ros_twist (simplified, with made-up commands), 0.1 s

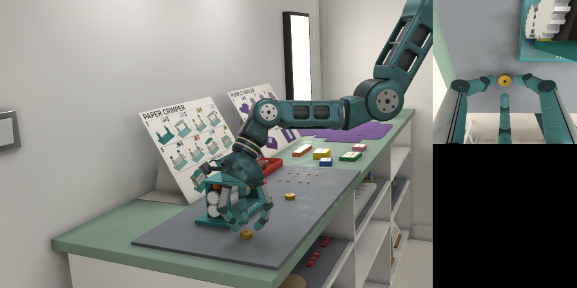R 563 120 905, -1 0 -100, -83 -56 0, 38, tips 0 -27 152, 23 13 153, -24 14 152. Base. Camera 560 1089 1277, 6 -98 -19, -100 -4 -7

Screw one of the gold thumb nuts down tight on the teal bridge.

twist: {linear: {x: 0.001, y: 0.000, z: -0.006}, angular: {x: -0.04, y: -0.01, z: -0.04}}
gripper: {position: 0.038}
thumb: {thumb_x: 0.000, thumb_y: 0.000, thumb_z: 0.000}
index: {index_x: 0.000, index_y: 0.000, index_z: 0.000}
middle: {middle_x: 0.000, middle_y: 0.000, middle_z: 0.000}
cmd_vel: {linear: {x: 0.000, y: 0.000}, angular: {z: 0.00}}
